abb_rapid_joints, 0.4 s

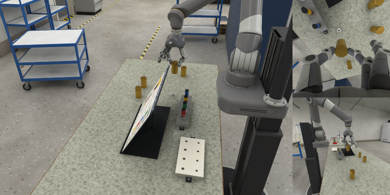R joints 102 32 79 123 -56 67 8, 398 -251 223, 0 0 -100, 88 -48 0, 34, tips 0 -30 176, 30 95 176, 0 27 178, -30 101 174. Torso joints 857. Base. Camera 299 1142 854, 17 -83 -54, -98 -18 -2
MoveAbsJ [102.3,31.7,78.9,122.7,-56.3,67.2,8.2], vmax, fine, tool0;
g_MoveTo 33.6;
Set_thumb [0.0,-29.6,175.5];
Set_index [30.3,94.6,176.0];
Set_middle [0.0,27.3,177.6];
Set_ring [-30.3,100.6,174.3];
Set_torso [856.6];
Set_base [0.0,0.0,0.0];

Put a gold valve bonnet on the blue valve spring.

MoveAbsJ [101.8,31.8,78.6,122.4,-56.4,67.2,8.4], vmax, fine, tool0;
g_MoveTo 18.7;
Set_thumb [0.0,-15.6,171.0];
Set_index [30.3,94.5,176.1];
Set_middle [0.0,6.3,170.2];
Set_ring [-30.3,100.3,174.4];
Set_base [-80.1,-7.2,10.6];
